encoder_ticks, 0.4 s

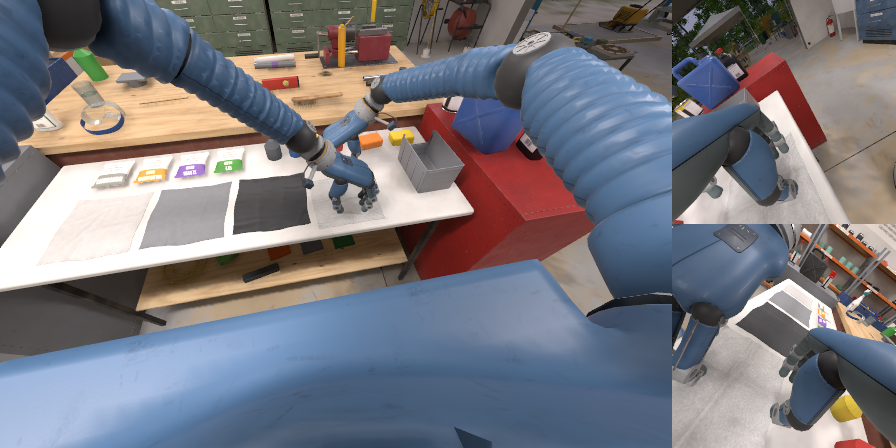R joints 93 22 53 52 -21 -55 -89, 791 -163 863, 0 2 -100, 1 100 2, 60, tips 26 32 198, 37 118 200, 7 118 199, -22 119 194. L joints 110 -6 36 85 17 -17 -90, 587 -171 864, 0 -1 -100, 0 100 -1, 60, tips 26 -32 198, 37 -118 200, 7 -118 200, -22 -119 194. Torso joints 320. Camera 95 -17 1473, 57 -11 -81, -19 -98 0
3105,2297,2649,2644,1809,1424,1034,60,26,32,198,37,118,200,7,118,199,-22,119,194,3303,1979,2455,3014,2236,1849,1027,60,26,-32,198,37,-118,200,7,-118,200,-22,-119,194,320

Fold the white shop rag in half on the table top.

3088,2296,2647,2646,1807,1433,1018,60,26,32,198,37,118,200,7,118,199,-22,119,194,3277,1983,2455,3018,2232,1877,1021,60,26,-31,198,37,-118,200,7,-118,200,-22,-118,194,320
